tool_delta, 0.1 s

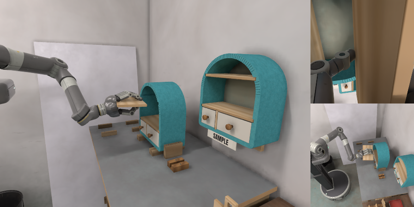R -95 185 907, 88 -18 43, -16 -98 -8, 7, tips 0 -24 174, 30 5 176, 0 5 176, -30 6 176. Base. Camera 466, 0 22 98, 100 -1 0

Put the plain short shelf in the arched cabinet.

R498499510500504501493t500520493i500491496m500490496r500489496 B500500500
